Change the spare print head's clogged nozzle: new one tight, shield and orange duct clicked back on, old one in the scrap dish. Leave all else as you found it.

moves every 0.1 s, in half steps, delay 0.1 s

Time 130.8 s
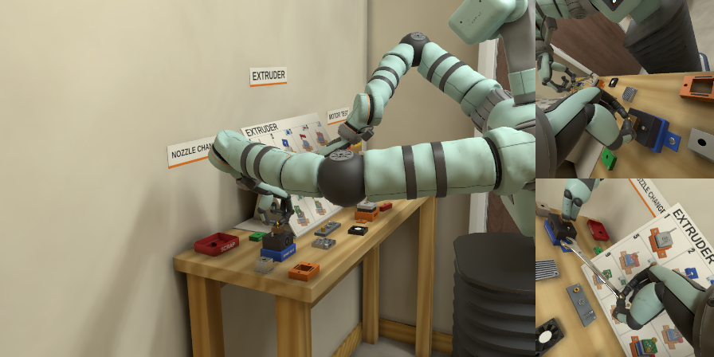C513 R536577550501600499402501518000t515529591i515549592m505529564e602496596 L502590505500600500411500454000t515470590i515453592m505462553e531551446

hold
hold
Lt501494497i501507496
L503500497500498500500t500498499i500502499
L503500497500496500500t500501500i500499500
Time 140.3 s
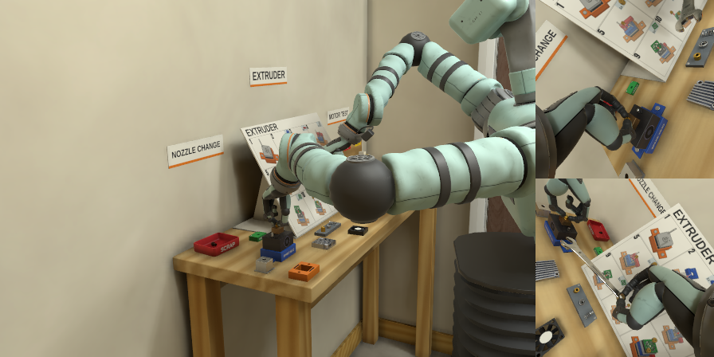C513 R536577550501600500402501518000t515529591i515549592m505529564e602496596 L502591505501600499551499414000t514469590i516452592m506463553e532547414

L503498503501618499500
L503498503501618499500
L504498501503616500500
L504498501503616500500
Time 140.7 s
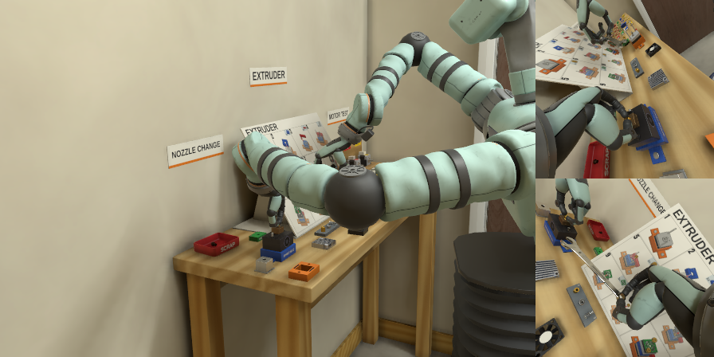C513 R536577550501600500402501518000t515529591i515549592m505529564e602496596 L501591505500600499465499406000t515470590i516452592m506463553e531553422

L506498503500618500500
L504498501500592500500
L504498501500542500500
L504498499499510501500
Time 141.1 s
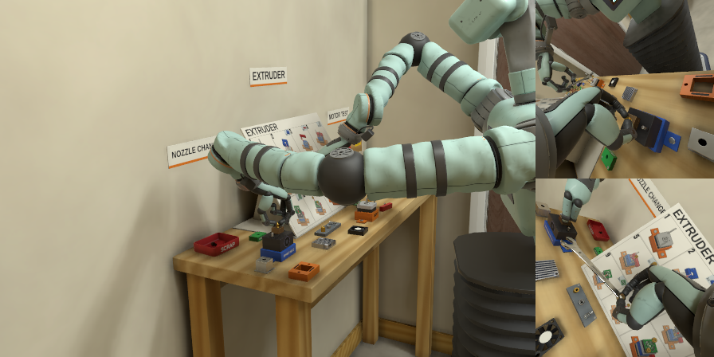C513 R536577550501600500402501518000t515529591i515549592m505529564e602496596 L502590506501600501411501455000t515470590i516453592m506463553e531550447

L504498499499502501500
hold
hold
Lt500496499i500504498
L504498499500498500500t500499500i500501500
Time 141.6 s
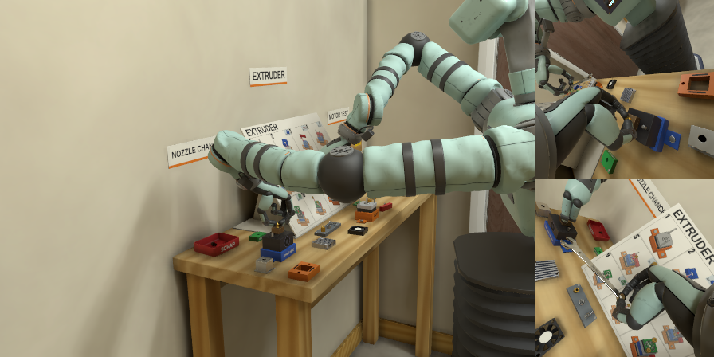C513 R536577550501600500402501518000t515529591i515549592m505529564e602496596 L502590506500600500410500456000t515470590i516453592m506463553e531549448

L503498500500494500500t500501500i500499500e501512504
L503500500500486500500t500502500i500498500e501518493
L503500497499448501500t500503500i500497500
L501498496499406501500i500497500
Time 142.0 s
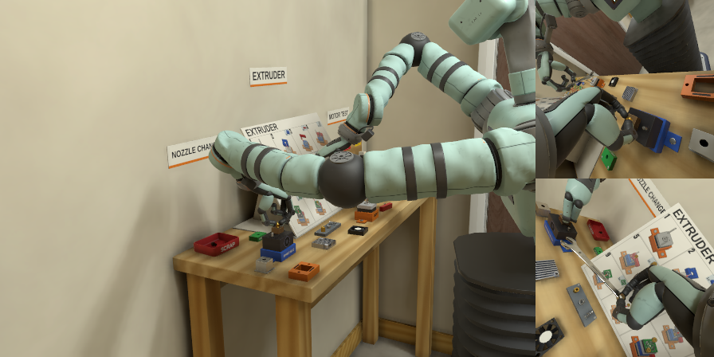C513 R536577550501600499402501518000t515529591i515549592m505529564e602496596 L502591506500600500416500446002t516472590i516452592m506463553e531551446

L500498494501388501500t500502500
L500496494501384501500
L501496496501382501500i500498500m500500501
L501496499503384500500t500499500m500501504
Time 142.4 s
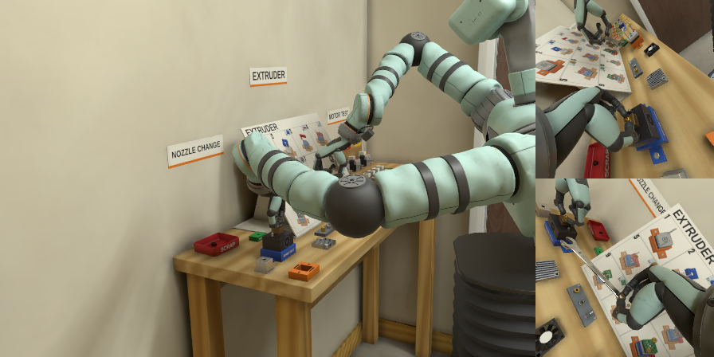C513 R536577550501600500402501518000t515529591i515549592m505529564e602496596 L501591505500600498485498401005t515474590i516449592m506463553e531556423

L503498497503386500500i499499500m500501506
L503498497501386501500t499499500m500501506e500478492
L504496499501384501500m500500505
L503496500501384501500
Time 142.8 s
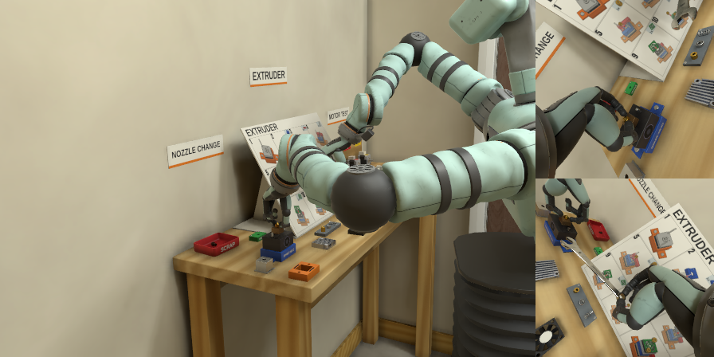C513 R536577550501600500402501518000t515529591i515549592m505529564e602496596 L502591505501600499566499425005t515473590i515448592m506464560e533551414

L503496500501382501500
L501496499499384501500
L503496500499384501500e494444602
L504494499499392501500
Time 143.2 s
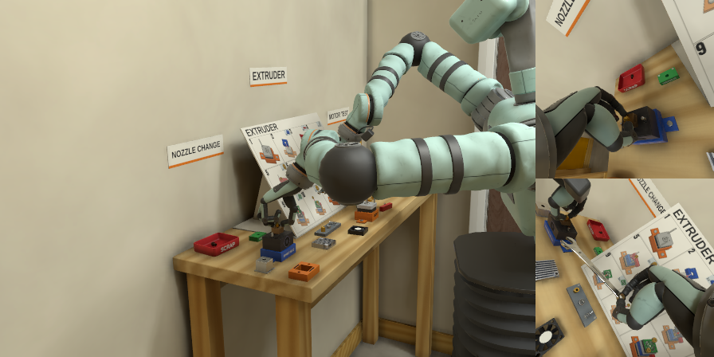C513 R536577550501600500402501518000t515529591i515549592m505529564e602496596 L502591505501600501600499505005t514473590i515448592m506464562e530545427

L503492497497434503500
L501494499497478500500
L503496497499496499500
hold
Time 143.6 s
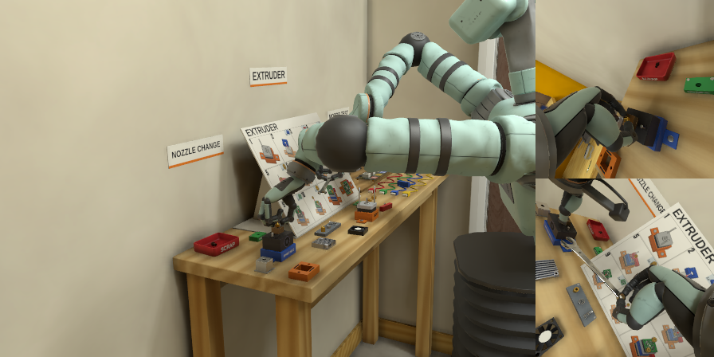C513 R536577550501600499402501518000t515529591i515549592m505529564e602496596 L502591505500600500590500544005t514473590i515448592m506464562e530536441

hold
Lt500498500i500503500
Lt500496500i500505500
hold
Lt500497501i500501500
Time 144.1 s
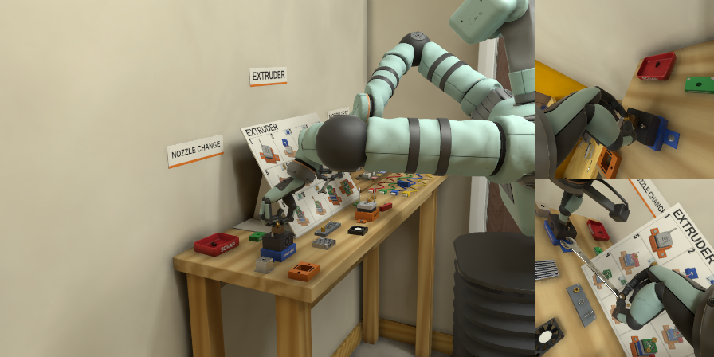C513 R536577550501600499402501518000t515529591i515549592m505529564e602496596 L502591505500600500590500544002t514472590i515450592m506464562e530535441

Lt500497500
L501498499500508500500t500502500i500501499
L501498499500548500500t501499499i501505498
L501498499501592499500m500500498
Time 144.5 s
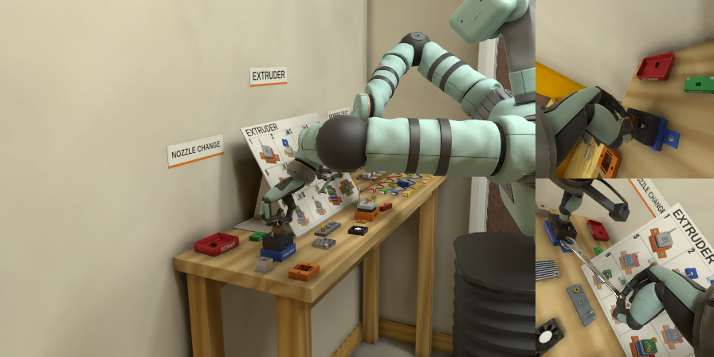C513 R536577550501600499402501518000t515529591i515549592m505529564e602496596 L502591505500600500591500542000t514469590i515451592m506464562e530536440

L500498497501614499500t500497499i501505498
L500498497500618500500t500498499m500500497
L501498499501616501500t500496498i501505498
L501500499503618500500i501506497m500500498
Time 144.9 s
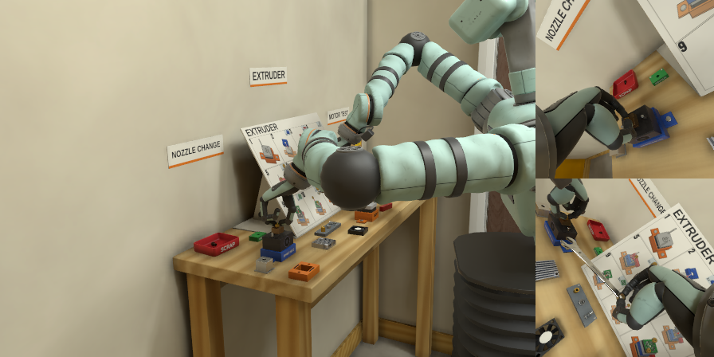C513 R536577550501600500402501518000t515529591i515549592m505529564e602496596 L502591505501600499593499464000t515470590i515452592m506464560e531547422

L501500499501618499500t500495497m500500498
L500498500501616499500t500494497i501507496m500500498
L500498500501616499500
L501498501503618500500t501493497i502508496m500500498
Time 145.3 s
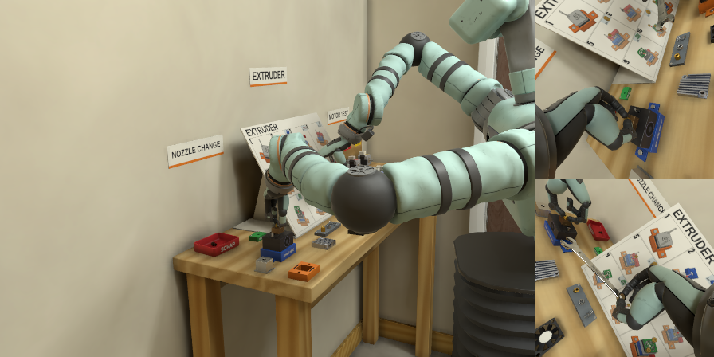C513 R536577550501600500402501518000t515529591i515549592m505529564e602496596 L502591505501600498531498405000t515469590i515452592m506464557e533552414

L501498501501618499500
L503498503501618499500t501492496i502509495m500500498
L504498501501618499500
L506498500501610499500
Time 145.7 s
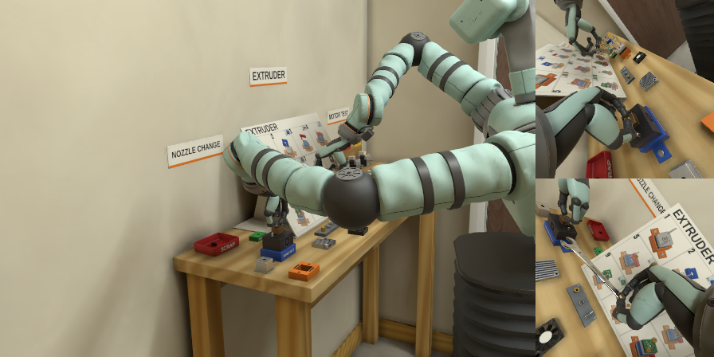C513 R536577550501600500402501518000t515529591i515549592m505529564e602496596 L501591505500600499445499416000t515469590i517452592m506464555e531554430

L504498501500568500500m500499498
hold
L504498499
hold
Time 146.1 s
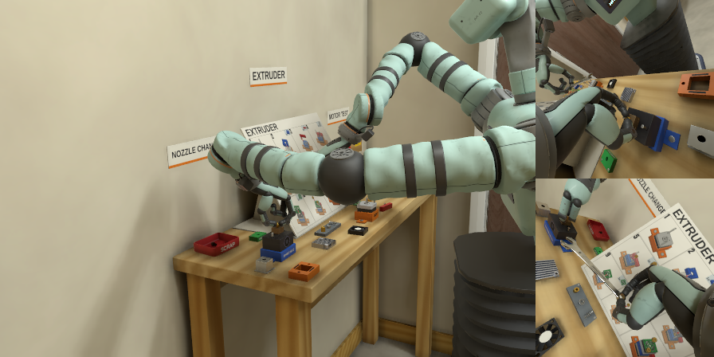C513 R536577550501600500402501518000t515529591i515549592m505529564e602496596 L502591505500600500411500455000t516469590i518453592m506463553e531550447

Lt500494497i499507496
Lt500498499i499502499
Lt500501500i501500500
L503498500500496500500t500501500i501499500
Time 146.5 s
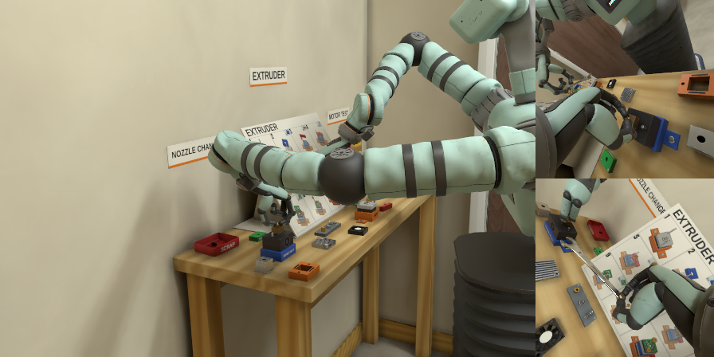C513 R536577550501600500402501518000t515529591i515549592m505529564e602496596 L502591505500600500411500455000t515470590i516453592m506463553e531550447

L503498500500486500500t500502500i501497500
L503498497500446500500t500503500i500497500
L501498496500406500500
L500498494500388500500t500502500
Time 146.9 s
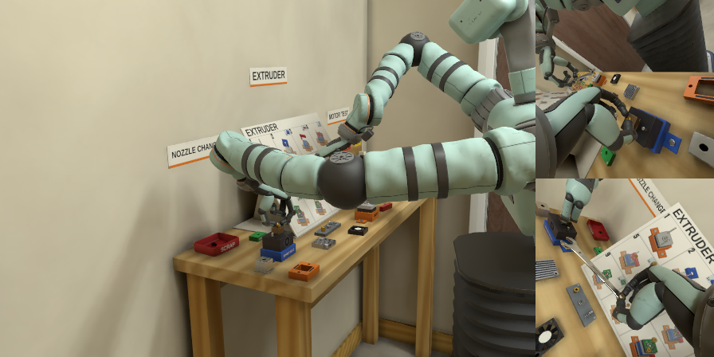C513 R536577550501600499402501518000t515529591i515549592m505529564e602496596 L502591506500600499421500439003t516472590i518450592m506463553e531552441

L500496494501384501500
L501496496501384501500t500499500i499499500m500501504
L503498497501384501500t499499500i498499500m500501506
L504498499501386501500m500501506
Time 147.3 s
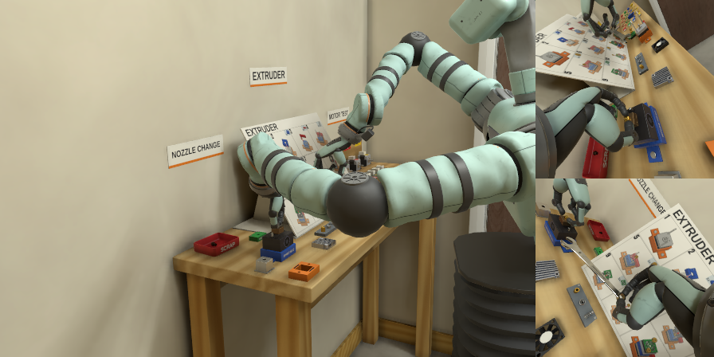C513 R536577550501600500402501518000t515529591i515549592m505529564e602496596 L501591505500600498496498400005t515474590i517449592m506463554e532554418

L504496499503386500500t499500501i498499500m500500505
L501496499503384500500m500500504
L501496499501384501500
L503496500499384501500
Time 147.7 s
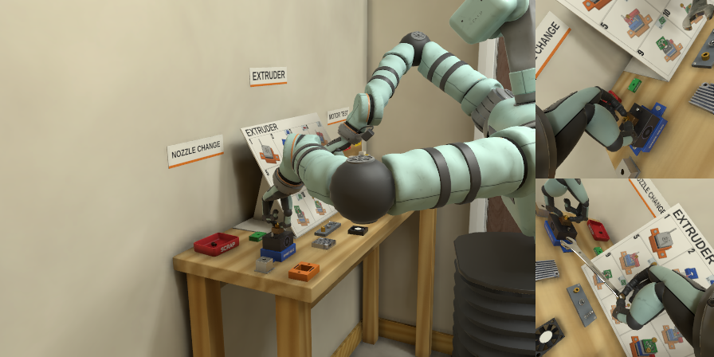C513 R536577550501600500402501518000t515529591i515549592m505529564e602496596 L502591504501600499575499434004t514473591i515448592m506464561e532547415

L504496501499382501500
L503494500499384501500
L503494500499392501500
L503494500497432503500
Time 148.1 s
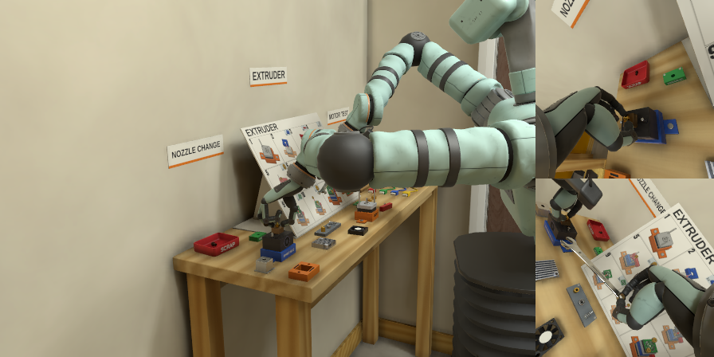C513 R536577550501600500402501518000t515529591i515549592m505529564e602496596 L502591505501600501597499526005t514473591i515448592m506464562e530537438

hold
L501496496500496500500
hold
Lt500497500i500503500
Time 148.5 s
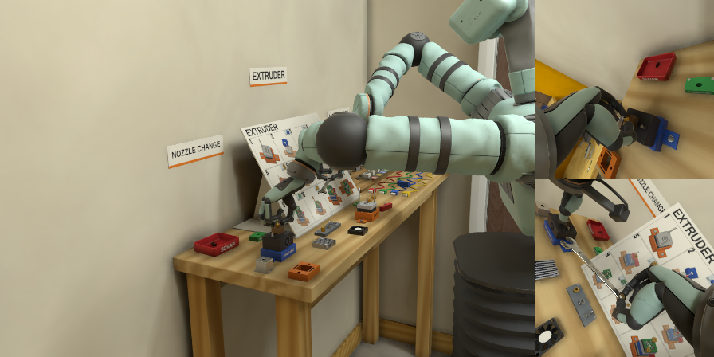C513 R536577550501600499402501518000t515529591i515549592m505529564e602496596 L502591505500600500590500544005t514473591i515448592m506464562e530535441

Lt500495500i500505500
L504498499499500499500i501505500
Lt500496500i501505500
Lt500501499i500502499
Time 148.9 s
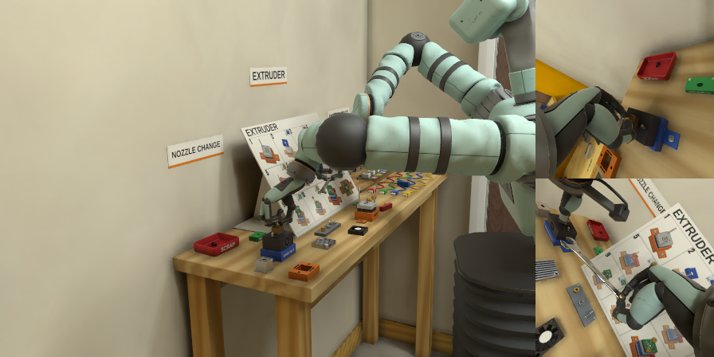C513 R536577550501600499402501518000t515529591i515549592m505529564e602496596 L502591504500600500590500545000t514469591i515451592m506464562e530535441

Lt501498497i501505497m500500499
L501498499500508500500t501494496i501508495m500500497
L501498499501550499500t501493496i502508495
L501498499501594499500t501492496i502509495m500500497
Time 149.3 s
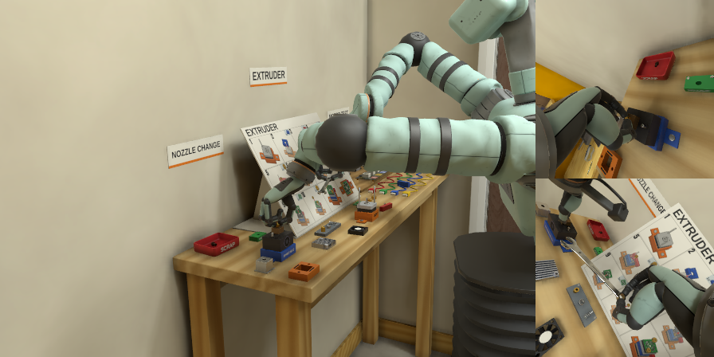C513 R536577550501600499402501518000t515529591i515549592m505529564e602496596 L502591504501600500593499537000t515469590i515452592m506464560e530535441

L501498499503614500500m500500497e501552404
L501498499501618501500
L503498500501618501500m500500497
L503498500500618500500
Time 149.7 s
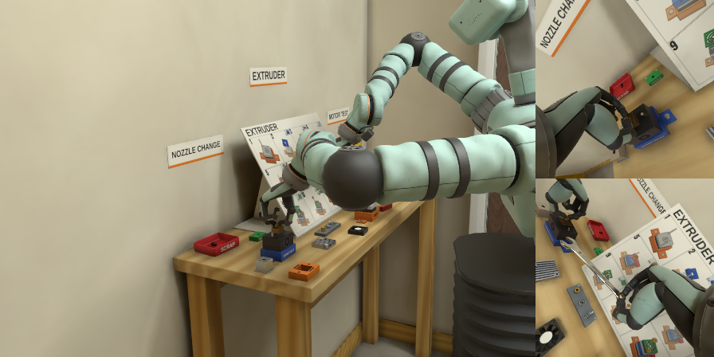C513 R535577550501600500402501518000t515529591i515549592m505529564e602496596 L502591504501600500584499445000t515469590i516452592m506464556e531547417

L503498500500618500500
L503498500503618500500m500500498
L503498500503618500500
L504498501503616500500
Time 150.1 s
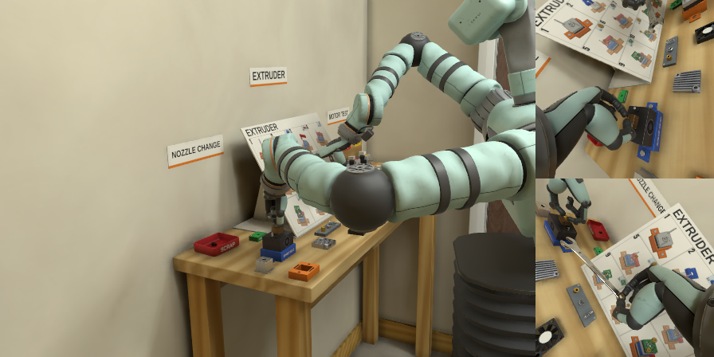C513 R536577550501600500402501518000t515529591i515549592m505529564e602496596 L501591505501600499520499402000t515469590i516452592m506464554e532551414

L504498501503616500500t501493497m500499499
L504498501501618499500
L506498500500618500500
L506498500501608501500
